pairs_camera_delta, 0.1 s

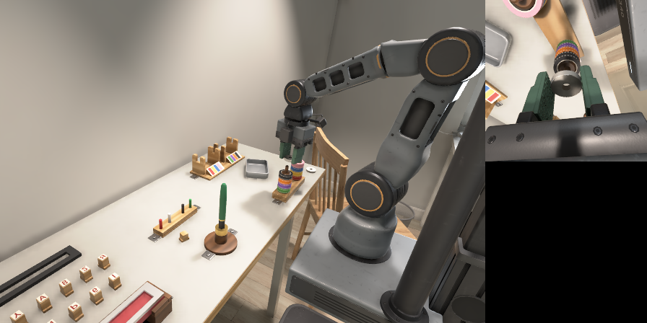R 143 -16 874, -8 90 44, 67 37 -64, 34. Base. Camera 494, 7 -90 -44

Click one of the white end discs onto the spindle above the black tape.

position x=-7 y=+12 z=+1 rotation rx=+0.0 ry=+0.0 rz=+0.0 grip=-34
